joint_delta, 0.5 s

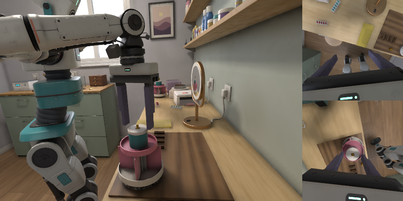R joints 108 99 -101 111 -90 97 -31, 319 -507 188, 0 0 -100, -68 73 0, 72. L joints 124 6 -110 83 -54 81 -112, 440 -12 291, 0 0 -100, 0 -100 0, 128. Torso joints 375. Base. Camera 228 -921 361, 30 92 -25, 94 -33 -5

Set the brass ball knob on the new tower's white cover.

R468433509589520471654470 B500500500
